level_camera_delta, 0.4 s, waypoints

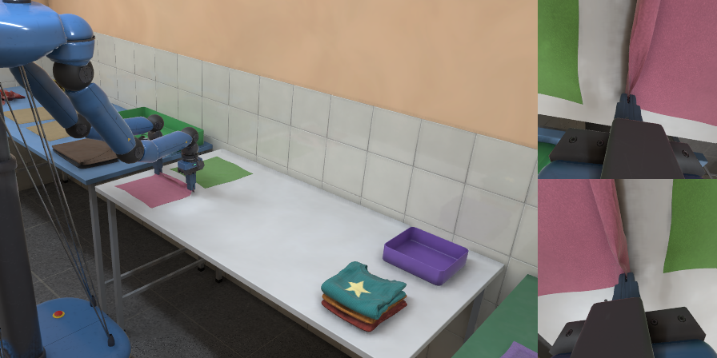R -277 924 1980, 3 100 2, 68 -3 73, 2. L -443 926 2131, 2 100 2, -69 3 -72, 3. Base. Camera 953, 2 40 91, 100 -5 0

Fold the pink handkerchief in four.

R508514509498500502512 L508514508497500502511 B500500500
